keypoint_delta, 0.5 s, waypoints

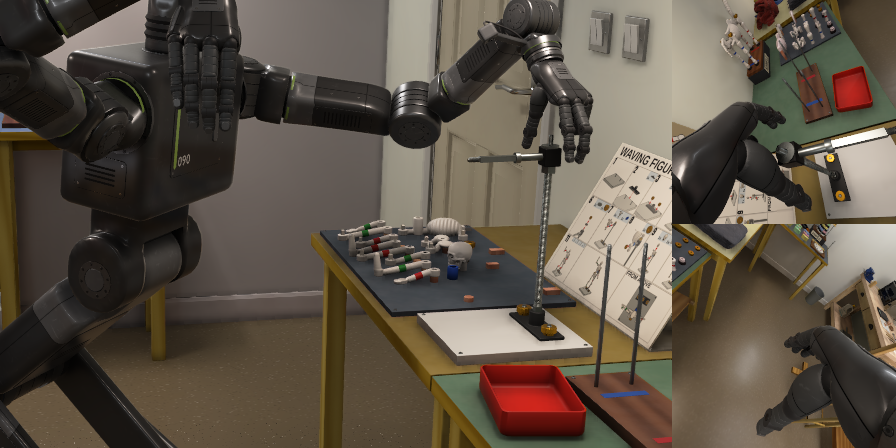R -124 188 1206, 0 100 0, 9 0 -100, 96, tips 15 -12 123, 21 106 124, 4 106 125, -13 107 122, -28 104 102. L 350 309 1699, -6 100 -3, -49 0 87, 96, tips 15 12 123, 24 -103 125, 6 -105 125, -10 -40 66, -21 -39 60. Base. Camera 617, 1 25 97, 100 -3 0

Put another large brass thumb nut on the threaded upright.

R501501499499499501499499501 L525502539513501454493500540t500476501i500527500m500525500r500500500l500499500 B500500500
